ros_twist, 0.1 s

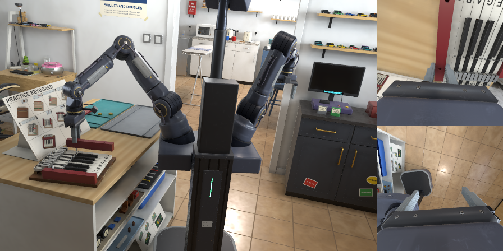R 285 -426 1108, 0 0 -100, 0 -100 0, 110. L -56 601 941, 0 0 -100, -99 14 0, 24. Base. Camera -1402 216 1544, 93 -8 -35, -5 -100 8

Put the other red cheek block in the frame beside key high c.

right_twist: {linear: {x: 0.000, y: 0.000, z: 0.000}, angular: {x: 0.00, y: 0.00, z: 0.00}}
right_gripper: {position: 0.110}
left_twist: {linear: {x: -0.007, y: 0.000, z: -0.026}, angular: {x: 0.00, y: 0.00, z: 0.00}}
left_gripper: {position: 0.000}
cmd_vel: {linear: {x: 0.000, y: 0.000}, angular: {z: 0.00}}
